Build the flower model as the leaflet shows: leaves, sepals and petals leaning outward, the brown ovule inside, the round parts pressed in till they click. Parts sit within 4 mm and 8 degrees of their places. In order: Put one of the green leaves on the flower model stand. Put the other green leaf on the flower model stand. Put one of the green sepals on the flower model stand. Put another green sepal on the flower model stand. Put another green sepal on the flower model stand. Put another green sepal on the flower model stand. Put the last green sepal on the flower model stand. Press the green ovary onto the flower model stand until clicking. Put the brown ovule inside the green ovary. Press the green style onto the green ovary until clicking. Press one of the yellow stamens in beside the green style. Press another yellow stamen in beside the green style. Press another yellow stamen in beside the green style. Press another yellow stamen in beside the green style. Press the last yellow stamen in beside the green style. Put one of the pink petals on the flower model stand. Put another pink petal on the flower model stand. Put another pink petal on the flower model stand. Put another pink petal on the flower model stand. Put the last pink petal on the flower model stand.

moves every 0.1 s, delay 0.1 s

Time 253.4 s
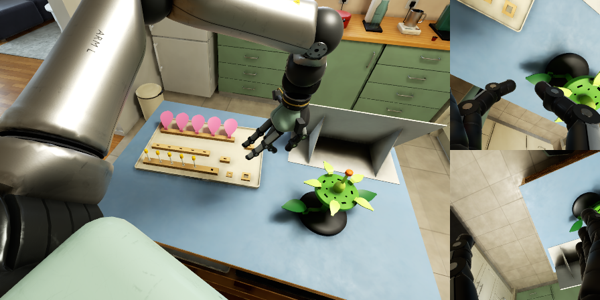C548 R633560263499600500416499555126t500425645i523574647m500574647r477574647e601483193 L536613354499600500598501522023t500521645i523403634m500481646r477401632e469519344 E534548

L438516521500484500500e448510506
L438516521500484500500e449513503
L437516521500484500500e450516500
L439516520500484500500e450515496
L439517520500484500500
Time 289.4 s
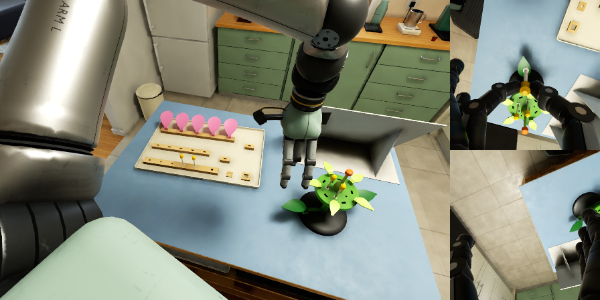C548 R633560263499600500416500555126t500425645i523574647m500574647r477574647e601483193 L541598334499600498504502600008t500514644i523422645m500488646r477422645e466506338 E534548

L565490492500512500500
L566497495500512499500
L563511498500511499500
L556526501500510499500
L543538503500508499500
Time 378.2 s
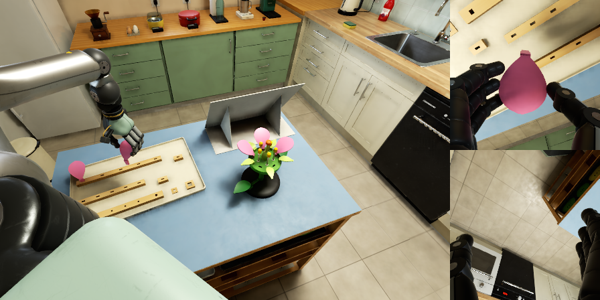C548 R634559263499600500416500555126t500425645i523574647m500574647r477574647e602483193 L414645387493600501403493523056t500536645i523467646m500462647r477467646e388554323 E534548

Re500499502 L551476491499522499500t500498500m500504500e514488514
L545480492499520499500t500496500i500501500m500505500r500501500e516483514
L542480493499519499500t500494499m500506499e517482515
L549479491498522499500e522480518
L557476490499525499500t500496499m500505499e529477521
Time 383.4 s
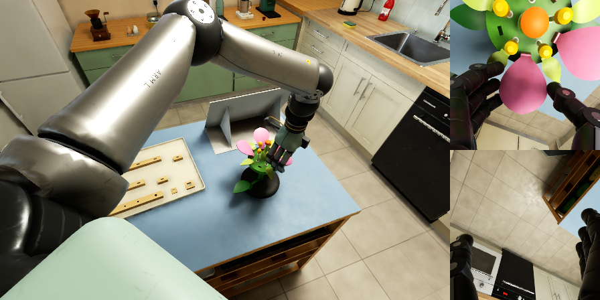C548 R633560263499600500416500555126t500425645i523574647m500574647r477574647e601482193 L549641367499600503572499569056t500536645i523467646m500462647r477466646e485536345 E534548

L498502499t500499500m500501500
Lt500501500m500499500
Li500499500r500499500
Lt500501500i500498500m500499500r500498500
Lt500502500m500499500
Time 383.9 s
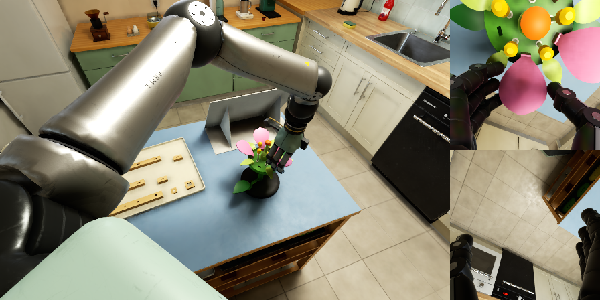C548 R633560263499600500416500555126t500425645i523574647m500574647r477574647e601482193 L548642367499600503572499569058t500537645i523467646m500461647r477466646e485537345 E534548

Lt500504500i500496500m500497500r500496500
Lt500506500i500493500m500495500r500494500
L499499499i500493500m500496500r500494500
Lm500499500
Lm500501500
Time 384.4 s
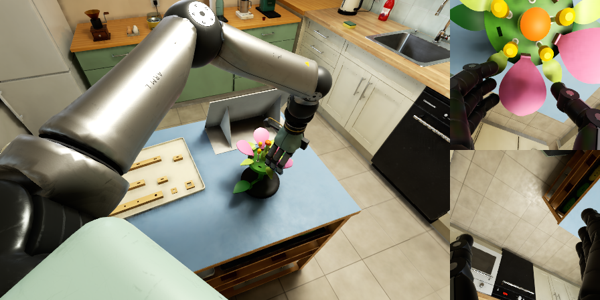C548 R633560263499600500416500555126t500425645i523574647m500574647r477574647e601482193 L549642367499600503572499569068t500542645i523459646m500457647r477459646e485537345 E534548

hold
L498497499
L497485499
L493474497500497500500
L475473491500488500500
L454479484499479500500t500498500i500502501m500501500r500502501
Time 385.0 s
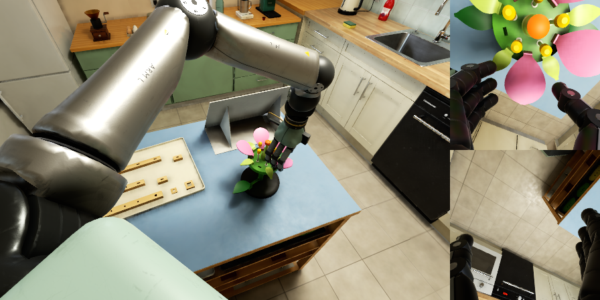C548 R633560263499600500416499555126t500425645i523574647m500574647r477574647e600482193 L546635366499600503569498572068t500543645i523458646m500458647r477458646e483533345 E534548

L440488483499473499500t500499500i500501501m500500499r500501501
L434497484500471500500t500495499i500502500m500502499r500502500
L433503487500471501500t500499500m500501500
L435505488499471500500t500499500e441506500
L435507490499471500500i500501500m500502500e440507495
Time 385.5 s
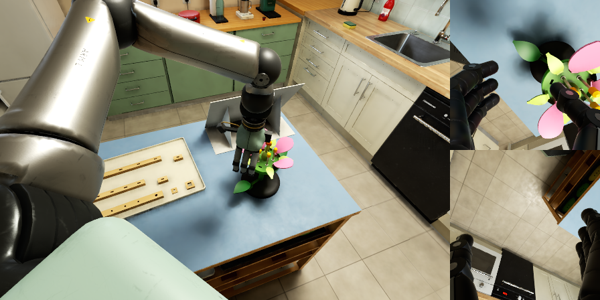C548 R634559263499600500416500555126t500425645i523574647m500574647r477574647e601482193 L514632358499600502525498597064t500541645i523460647m500459646r477460646e452531350 E534548

L435508492499471500500m500502500
L434509494499471501500
L433509496500472501500
L434510498500473500500
L433511500500473500500
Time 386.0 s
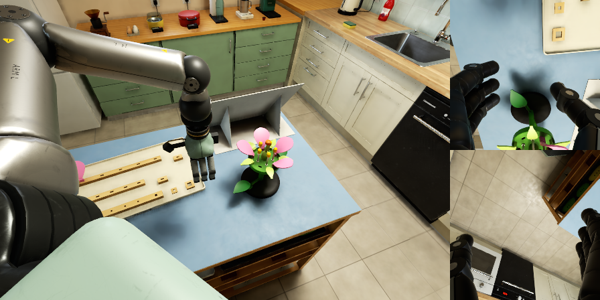C548 R634559263499600500416499555126t500425645i523574647m500574647r477574647e601482193 L478637356499600501471499596062t500541645i523461647m500461647r477461646e416538343 E534548

L434511501500473501500
L435511502500473501500
L437512504500474500500
L436512506500474500500
L437512507500474501500e473513465
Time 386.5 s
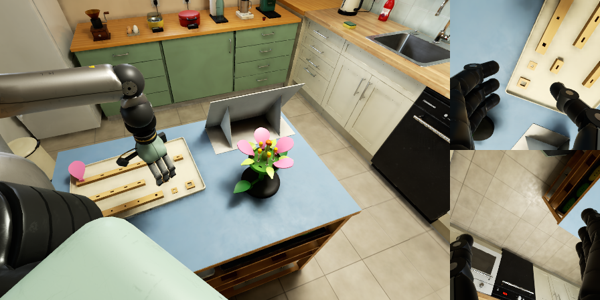C548 R634559263499600500416500555126t500425645i523574647m500574647r477574647e601482193 L443644358500600499428501569062t500541645i523461647m500461647r477461646e387554322 E534548

Re502499502 L436512508500474501500e480501469
L435512510501474501500e484495475
L436512511501475501500
L437512513501476501500
L438513514501476501500
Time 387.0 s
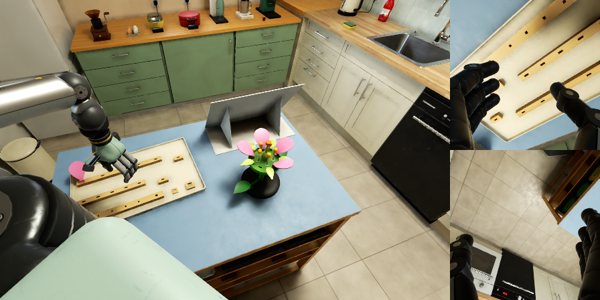C548 R634560264499600500416500555126t500425645i523574647m500574647r477574647e602483193 L408652364500600499404501527062t500541645i523461647m500461647r477461646e375557305 E534548

L438514515501476501500
L438515516501476501500
L441515517501478501500
L442515518501478501500
L448516517501480501500
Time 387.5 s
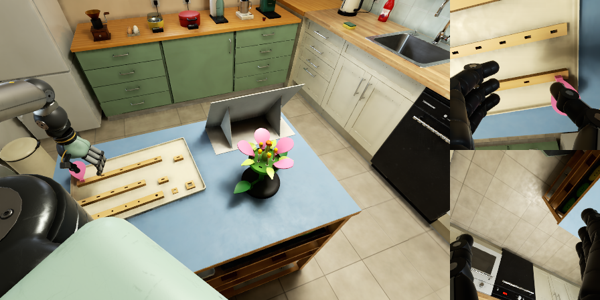C548 R634560264499600500416500555126t500425645i523574647m500574647r477574647e602483193 L374661374501600499402500482062t500541645i523461647m500461647r477461646e377556307 E534548

L456515515501484501500
L467514512501489501500
L479512509501493501500
L491507504501496501500
hold
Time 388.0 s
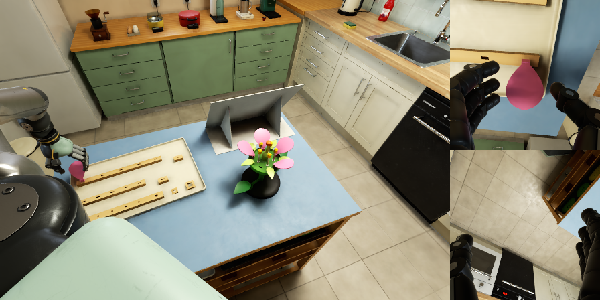C548 R634560263499600500416500555126t500425645i523574647m500574647r477574647e602483193 L355669381500600499408500460062t500541645i523461647m500461647r477461646e387560321 E534548

L500499498
hold
L500500499
L500505502
L499511506500499500500
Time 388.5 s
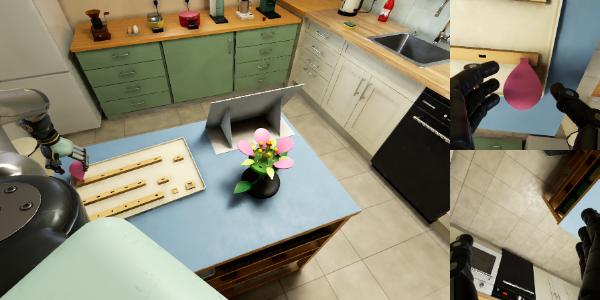C548 R634560263499600500416500555126t500425645i523574647m500574647r477574647e602483193 L355670381500600500409500459062t500541645i523461647m500461647r477461646e388560323 E534548

L497513507
L497511506
L497506505
L497502504t500498500i500502500m500502500r500502500
L497500501i500501500m500501500r500501500
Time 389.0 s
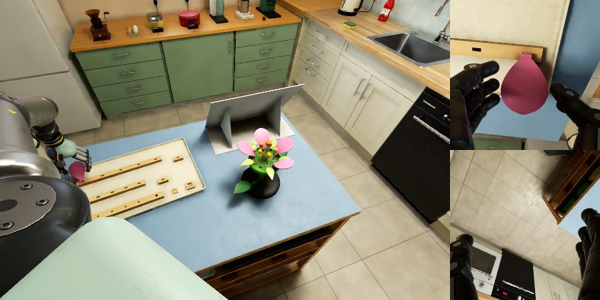C548 R634560263499600500416500555126t500425645i523574647m500574647r477574647e602483193 L353676385500600499409500458062t500541645i523461647m500461647r477461646e394566328 E534548

L498499499t500494500i500503500m500503500r500503500
L499498498t500499500i500501500m500501500r500501500
Lm500501500r500501500
Lm500501500
Lt500498500i500502500r500502500
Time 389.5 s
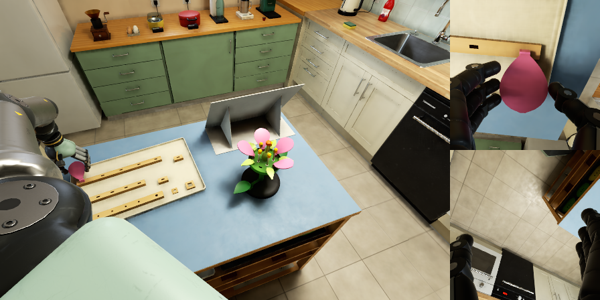C548 R634560263499600500416500555126t500425645i523574647m500574647r477574647e602483193 L352676386500600500409500458058t500538645i523464647m500462647r477463646e395568329 E534548

Lt500498500i500501500r500501500
Lt500495500i500502500m500503500r500502500
Lt500494499i500502500r500502500
Li500503500m500504500r500503500
L501495499i500503500m500506500r500503500
L501490499t500495500
L500485498i500502500r500502500
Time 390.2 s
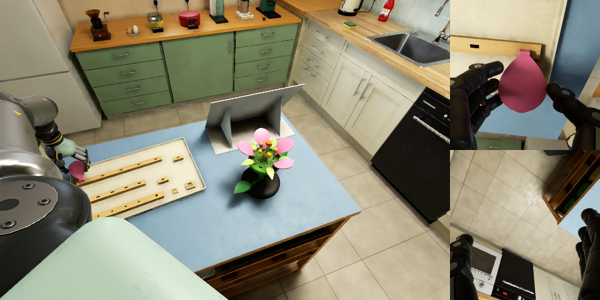C548 R634560263499600500416500555126t500425645i523574647m500574647r477574647e602483193 L352675386500600500409500458056t500535645i523467647m500462647r477466646e395568329 E534548

L500482497t500497500m500505499r500501500e496494498
L501487498t500498500i500500499e499499499
L501495498i500499500r500499500
Lt500499500m500504500
hold
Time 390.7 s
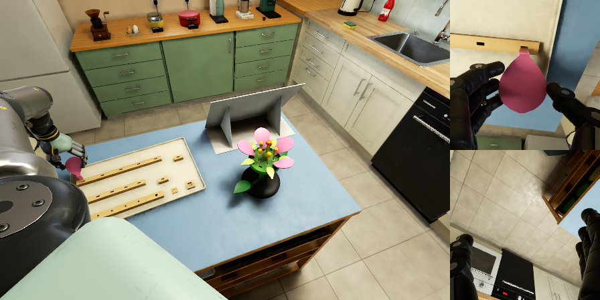C548 R634559263499600500416500555126t500425645i523574647m500574647r477574647e602483193 L352669386500600500409500458056t500536645i523467646m500462647r477467647e393564328 E534548

Lr500499500
hold
L501498498
L502497497i500499500
hold
hold
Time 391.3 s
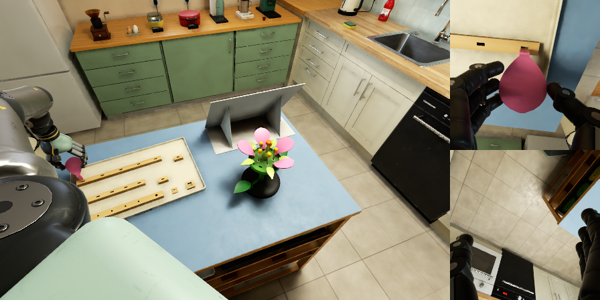C548 R634559263499600500416500555126t500425645i523574647m500574647r477574647e602483193 L352669385500600500409500458057t500536645i523467647m500462647r477466646e393564327 E534548

hold
L511492496500506500500
L523486491500513500500
L537483486500522500500
L550482482500531499500
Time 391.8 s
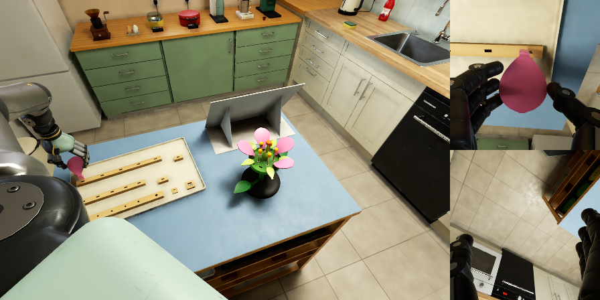C548 R634559263499600499416500555126t500425645i523574647m500574647r477574647e602483193 L357666384500600500406500467057t500536645i523466647m500462647r477466646e388560323 E534548

L558480482501536499500
L561481484501538499500
L562482485500540499500
L563483485499540499500
L563483486499540499500
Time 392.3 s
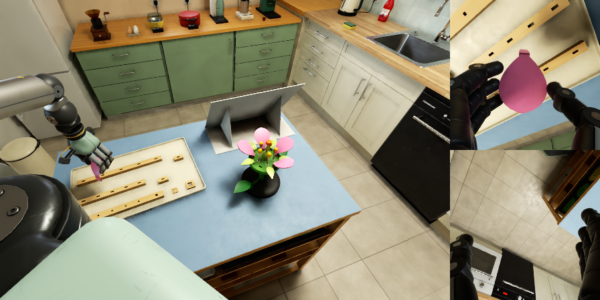C548 R634559264499600500416500555126t500425645i523574647m500574647r477574647e602483194 L387656376500600502406499533057t500536645i523466647m500462647r477466646e377555308 E534548

L563483486500541499500
L562483486500540498500
L562483487500541498500
L563483489500542499500
L563483490500541499500
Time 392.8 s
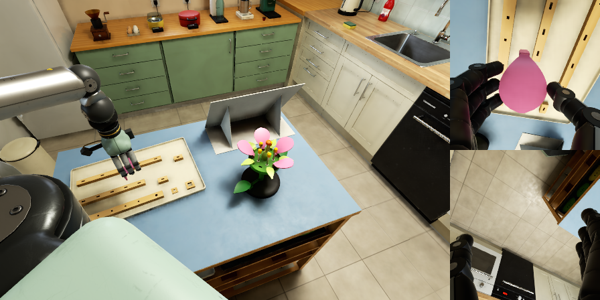C548 R634559264499600500416500555126t500425645i523574647m500574647r477574647e602483194 L421647369502600502456499590057t500536645i523466647m500462647r477466646e379554311 E534548

L563484491499541498500
L564484492499542498500
Re501500501 L563484492500543499500i500501500e534496537
L562485492500542499500e538492537
L563484494499542498500e544485536
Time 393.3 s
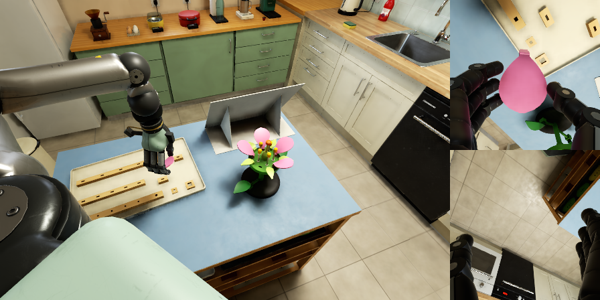C548 R634560264499600500416500555126t500425645i523574647m500574647r477574647e602483193 L455639364504600499533499594057t500536645i523466647m500462647r477466646e392554328 E534548

L562487494498542498500e548478534
L561486497500542498500e554469530
L559486497500542499500e561465526
L560488498499542499500i500499500e564469522
L560491499499542499500e566481517
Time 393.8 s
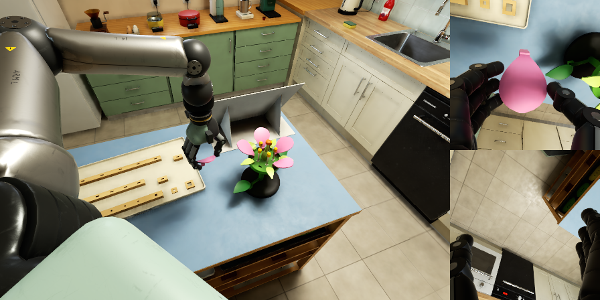C548 R634559263499600500416500555126t500425645i523574647m500574647r477574647e601483193 L489631362503600496591499541057t500536645i523467647m500462647r477466646e419540345 E534548

L560493500499543499500e566487512
L558495501499541499500e565491507
L552501502499537499500e560494502
L543508502500532499500
L525515501500520499500
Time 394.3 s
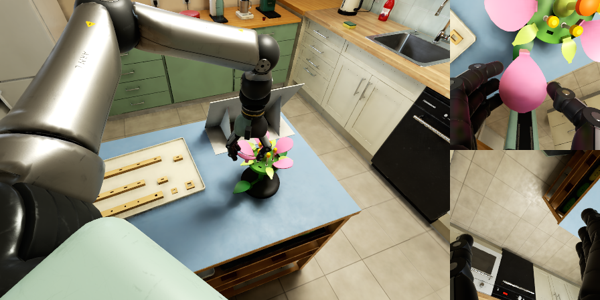C548 R633560263499600500416500555126t500425645i523574647m500574647r477574647e601483193 L520629363498600493594499465057t500536645i523466647m500462647r477466646e454533350 E534548

L510519500500510499500
L501512500
L498504500
hold
hold
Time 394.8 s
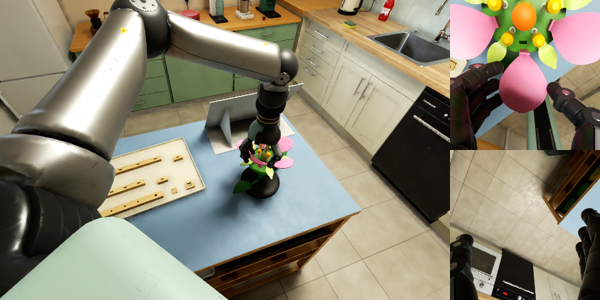C548 R633559263499600500416500555126t500425645i523574647m500574647r477574647e601483192 L528636363497600493585498447057t500536645i523466647m500462647r477466646e463536350 E534548

hold
hold
hold
L498500500
hold
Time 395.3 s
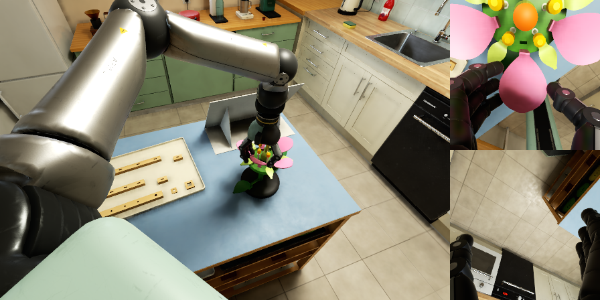C548 R633560263499600500416500555126t500425645i523574647m500574647r477574647e601483193 L528636363498600493585498448057t500536645i523466647m500462647r477466646e463536350 E534548

hold
hold
L500502501502499497500
L500505503504497495500
L499504502
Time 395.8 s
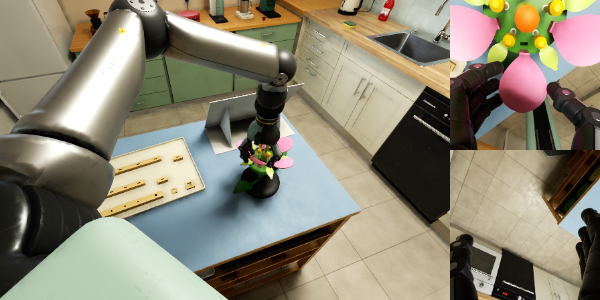C548 R633560263499600500416500555126t500425645i523574647m500574647r477574647e601483193 L528636364499600494585497448057t500536645i523466647m500462647r477466646e462536351 E534548

L499502500
L499501499501500499500
L500502499
L500504499500500500500
L499505499
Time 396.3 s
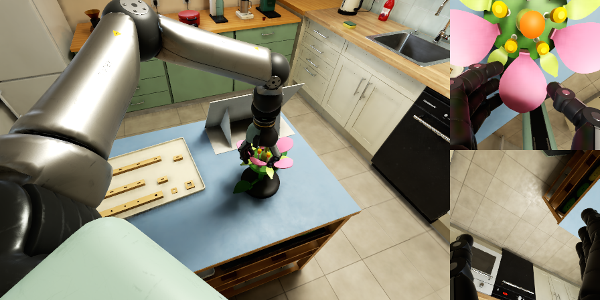C548 R633560263499600500416500555126t500425645i523574647m500574647r477574647e601483193 L528638365503600497586496450057t500536645i523466647m500462647r477466646e459537351 E534548

L499503499
hold
hold
L499501500
L499504500
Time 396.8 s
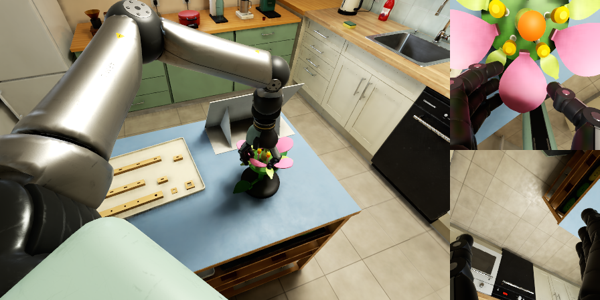C548 R633560263499600500416500555126t500425645i523574647m500574647r477574647e601483193 L528640365503600497586496450057t500536645i523466647m500462647r477466646e460538351 E534548

L499505500
L499503500m500503500
L499501499t500499500m500501500
Lt500501500m500499500
L499500499i500499500r500499500
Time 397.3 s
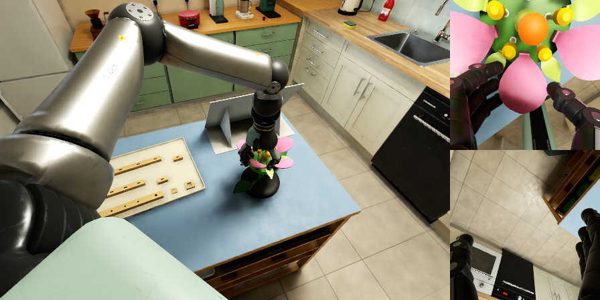C548 R633560263499600500416500555126t500425645i523574647m500574647r477574647e601483193 L528642365503600497587496450057t500536645i523466647m500462647r477466646e461539351 E534548

Lt500501500i500498500m500499500r500498500
Lt500502500m500499500
Lt500504500i500496500m500497500r500496500
Lt500507500i500493500m500494500r500493500
Lt500505500m500496500
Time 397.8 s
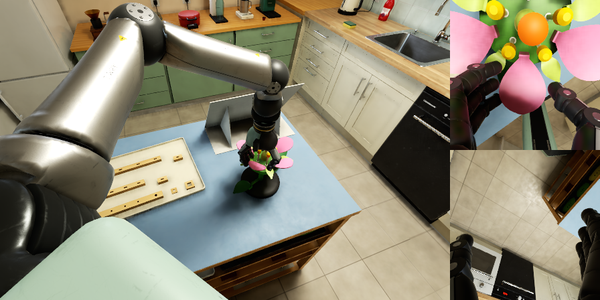C548 R633560263499600500416500555126t500425645i523574647m500574647r477574647e601483193 L528642365503600497586496450061t500538645i523464647m500460647r477464646e461539351 E534548

Lm500499500
L499497499m500501500
L499487499m500502500
L496476501
L483472508
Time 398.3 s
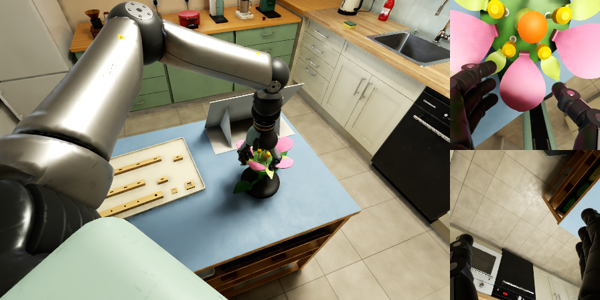C548 R633560263499600500416500555126t500425645i523574647m500574647r477574647e601483193 L528640365502600497586496450068t500543645i523458647m500457647r477458646e460538351 E534548

L467474515
L454480521
L448486524
L451492523e467494495
L457496520
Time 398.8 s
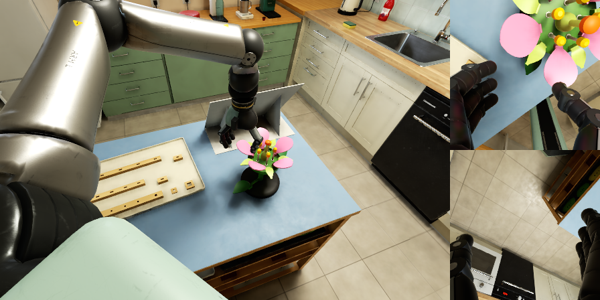C548 R633560263499600500416499555126t500425645i523574647m500574647r477574647e601483193 L510628374503600497586496450067t500543645i523458647m500458647r477458646e443533350 E534548

L467500516
L476504511
L488503504
hold
hold
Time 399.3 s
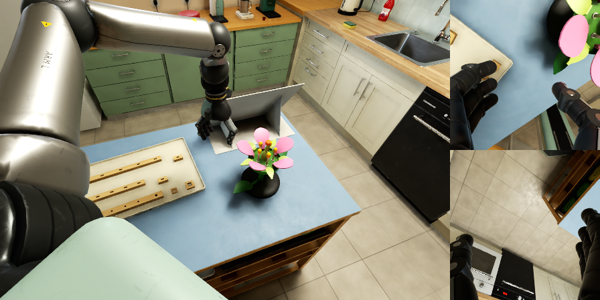C548 R634560263499600500416500555126t500425645i523574647m500574647r477574647e601483193 L495629382503600497586496450067t500543645i523458647m500458647r477458646e433533348 E534548

L500499499
hold
hold
hold
hold
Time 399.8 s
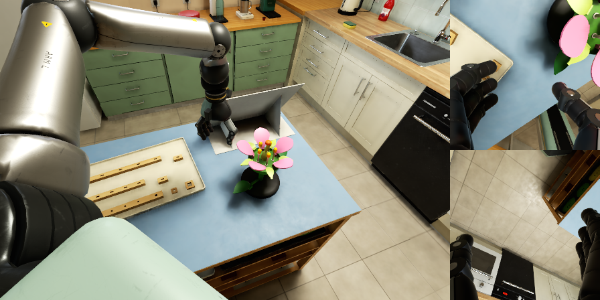C548 R634560263499600500416500555126t500425645i523574647m500574647r477574647e601483193 L495629382502600497586496450067t500543645i523458647m500458647r477458646e433533348 E534548

hold
hold
hold
hold
hold
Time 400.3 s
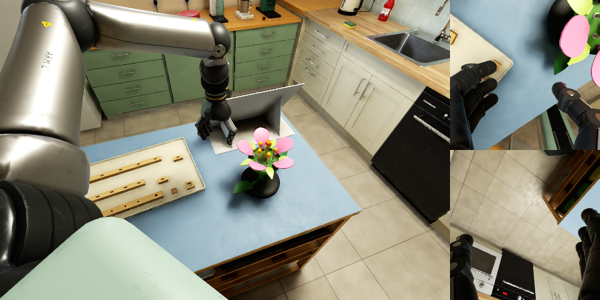C548 R634560263499600500416500555126t500425645i523574647m500574647r477574647e601483193 L495629382502600497586496450067t500543645i523458647m500458647r477458646e433533348 E534548

done
